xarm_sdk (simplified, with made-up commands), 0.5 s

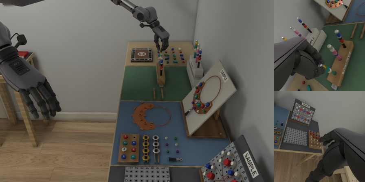R 430 -399 373, 0 0 -100, 100 0 0, 96, tips 15 -12 123, 26 105 124, 5 106 125, -16 106 122, -40 102 103. L 370 540 157, -1 1 -100, -99 16 1, 5, tips 15 -35 124, 21 -55 126, 5 -56 124, -12 -43 56, -28 -40 51. Base. Camera 942 -742 777, -42 72 -55, 87 49 -1
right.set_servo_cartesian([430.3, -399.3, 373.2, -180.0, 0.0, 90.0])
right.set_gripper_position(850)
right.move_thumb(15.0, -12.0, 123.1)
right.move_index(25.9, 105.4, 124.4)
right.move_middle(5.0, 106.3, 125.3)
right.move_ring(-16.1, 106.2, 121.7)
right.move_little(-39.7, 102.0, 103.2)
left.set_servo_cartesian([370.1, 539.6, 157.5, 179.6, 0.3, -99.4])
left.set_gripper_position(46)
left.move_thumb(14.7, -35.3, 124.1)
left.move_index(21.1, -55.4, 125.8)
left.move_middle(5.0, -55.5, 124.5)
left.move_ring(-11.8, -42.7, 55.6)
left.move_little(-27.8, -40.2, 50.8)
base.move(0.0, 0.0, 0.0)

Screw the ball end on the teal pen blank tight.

right.set_servo_cartesian([430.3, -399.3, 373.3, -180.0, 0.0, 90.0])
left.set_servo_cartesian([369.5, 542.4, 157.5, 179.8, -0.1, -146.6])
left.set_gripper_position(0)
left.move_thumb(16.6, -49.8, 119.1)
left.move_index(20.2, -45.8, 122.1)
left.move_middle(5.0, -50.0, 121.8)
left.move_ring(-11.5, -41.9, 56.2)
left.move_little(-27.6, -40.3, 50.7)
